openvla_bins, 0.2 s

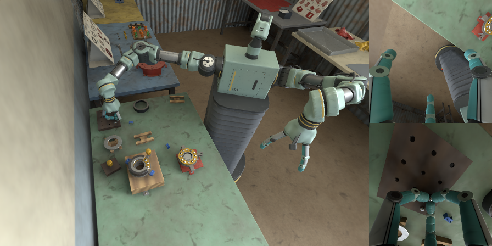R -411 -27 1186, -8 65 76, 94 -22 28, 6, tips 0 -12 132, 9 5 132, -9 6 132. L 374 97 744, -7 65 76, -99 -16 4, 142, tips 0 82 147, 71 -41 147, -71 -41 147. Base. Camera 928, 7 -65 -75

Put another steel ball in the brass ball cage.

148 129 115 127 122 121 0 128 128 128 128 128 128 128 128 128 128 128 128 128 128 128 255 128 128 128 128 128 128 128 128 128 128 128 128
